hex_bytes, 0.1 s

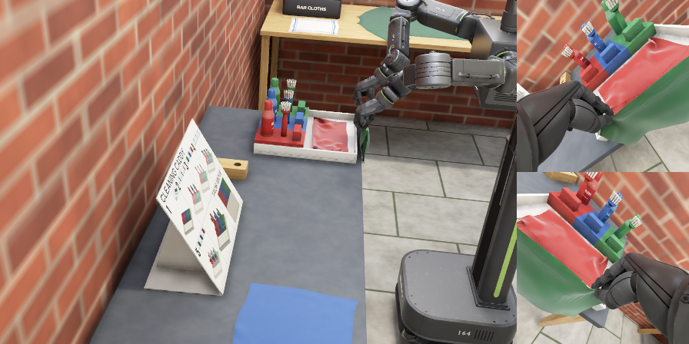R 420 893 2063, -3 100 0, -99 -3 13, 0, tips 12 33 102, 21 40 105, 5 44 102, -9 36 47, -18 35 43. L 394 893 1872, -3 100 0, 99 3 -13, 0, tips 14 -36 103, 21 -43 106, 4 -42 103, -9 -36 47, -19 -35 43. Base. Camera 996, 2 50 87, 100 -4 0

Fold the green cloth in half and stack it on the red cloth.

7FD86883B7D77EA800FFF8008008008008008008008008008008008008008008007FC79A8468248017FFFFF800800800800800800800800800800800800800800800800800800
